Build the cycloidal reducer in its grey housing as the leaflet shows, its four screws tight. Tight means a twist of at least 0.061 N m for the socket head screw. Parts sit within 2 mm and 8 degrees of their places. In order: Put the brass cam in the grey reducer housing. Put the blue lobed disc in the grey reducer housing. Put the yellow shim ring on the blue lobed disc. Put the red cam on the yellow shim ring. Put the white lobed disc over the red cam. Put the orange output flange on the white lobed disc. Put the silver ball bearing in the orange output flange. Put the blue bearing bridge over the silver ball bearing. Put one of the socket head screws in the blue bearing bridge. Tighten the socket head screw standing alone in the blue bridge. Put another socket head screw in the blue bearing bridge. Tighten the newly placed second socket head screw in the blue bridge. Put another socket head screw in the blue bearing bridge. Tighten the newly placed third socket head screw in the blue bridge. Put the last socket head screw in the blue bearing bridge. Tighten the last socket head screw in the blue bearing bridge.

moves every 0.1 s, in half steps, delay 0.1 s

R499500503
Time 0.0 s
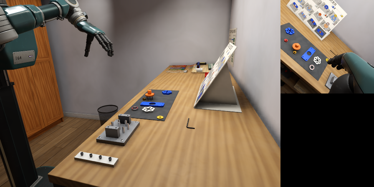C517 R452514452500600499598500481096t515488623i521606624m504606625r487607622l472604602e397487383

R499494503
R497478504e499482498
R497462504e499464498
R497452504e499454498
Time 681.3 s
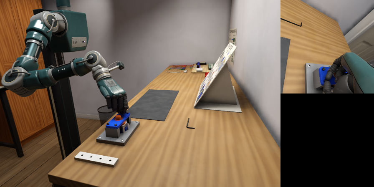C517 R477566405505600493563491423000t516536606i519553608m507545563r490543556l478541551e376535428

R500504504501520502500
hold
R500504504500504500500
hold
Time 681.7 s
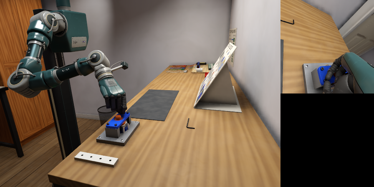C517 R477566405504600493554492416000t516536606i519553608m507545563r490543556l478541551e380537431

hold
R500504504498508501500
R501504506498518501500
R501504506500522500500
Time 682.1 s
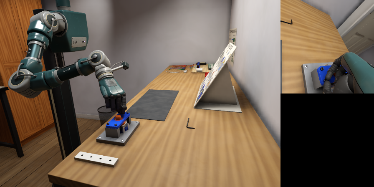C517 R477566405504600492550491414000t516537606i519553608m507545563r490543556l478541551e380538431

R501504506500520500500
R500504504500512500500
hold
R500504504
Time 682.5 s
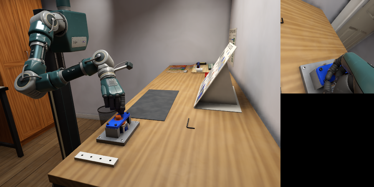C517 R477566405503600491540491409000t515537606i519553608m507545563r490543556l478541551e384540433

hold
R500504504501502502500
R500504504501510502500
R501504506500516500500
R501504506500520500500i506477481
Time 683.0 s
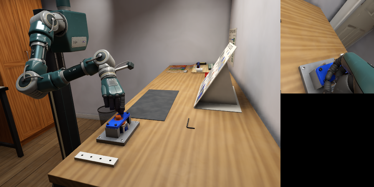C517 R477566405502600492536491407000t515537606i519553608m507545563r490543556l478541551e385540434

R501504506500520500500t508526480
R501504506500512500500
hold
hold
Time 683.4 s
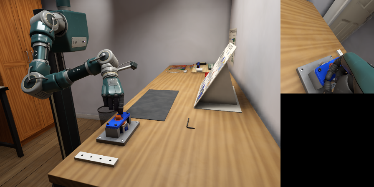C517 R477566405502600491525491404000t515537606i519554608m507545563r490543556l478541551e389542436

R500504504500510500500
R501504506500518500500
R501504506500522500500
R501504506500520500500
